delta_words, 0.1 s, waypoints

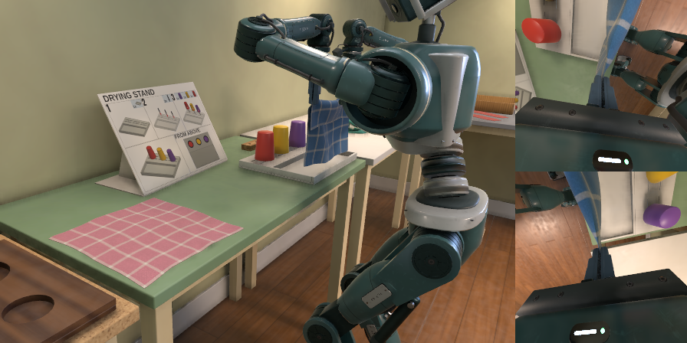R 319 185 1470, 0 100 -1, -84 1 55, 3. L 172 182 1251, 0 100 1, 84 1 -55, 2. Base. Camera 436, 1 31 95, 100 -3 0

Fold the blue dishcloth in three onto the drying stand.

R right 9 away 10 tipaway 0 open 1 L right 9 away 10 tipaway 0 close 1 B500500500
